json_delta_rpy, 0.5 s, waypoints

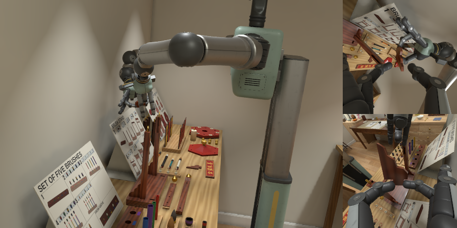R 524 -3 360, -47 73 -50, 86 50 -9, 14, tips 0 -18 128, 23 87 141, 0 13 131, -23 83 144. L 500 64 433, 20 -76 -62, 48 -48 74, 32, tips 0 26 145, 23 -102 129, 0 -24 147, -23 -102 129. Base. Camera 157 1508 743, 14 -96 -25, -98 -16 9

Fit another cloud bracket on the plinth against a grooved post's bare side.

{"right": {"position": {"x": 0.3, "y": -2.4, "z": -0.3}, "rotation": {"roll": 0.1, "pitch": 0.0, "yaw": 0.0}, "grip": 0.00, "thumb": {"thumb_x": 0.0, "thumb_y": 8.0, "thumb_z": -4.0}, "index": {"index_x": 0.0, "index_y": 2.2, "index_z": -1.5}, "middle": {"middle_x": 0.0, "middle_y": -12.0, "middle_z": -6.1}, "ring": {"ring_x": 0.0, "ring_y": 4.7, "ring_z": -4.0}}, "left": {"position": {"x": 8.8, "y": -39.2, "z": -7.4}, "rotation": {"roll": 18.3, "pitch": 7.3, "yaw": -5.8}, "grip": 0.24, "thumb": {"thumb_x": 0.0, "thumb_y": -1.4, "thumb_z": 0.1}, "index": {"index_x": 0.0, "index_y": -1.0, "index_z": 0.0}, "middle": {"middle_x": 0.0, "middle_y": 1.3, "middle_z": -0.6}, "ring": {"ring_x": 0.0, "ring_y": -0.5, "ring_z": -1.1}}}
